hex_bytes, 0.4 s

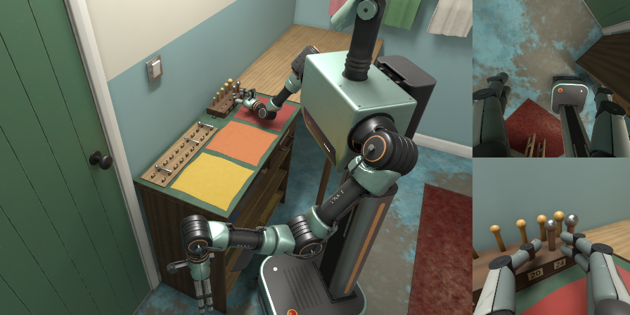R 17 962 1617, -60 2 80, 80 -1 60, 28, tips 0 -23 146, 12 22 147, -12 22 146. L -93 934 520, 0 100 0, -24 0 97, 126, tips 0 75 145, 12 -74 147, -12 -74 147. Base. Camera 1828, 0 66 75, 100 -1 0

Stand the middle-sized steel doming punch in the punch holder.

8337797C088080780BD408008467EC8007CB7FA8007D87FA800800800800800800000800800800800800800800800800800800800
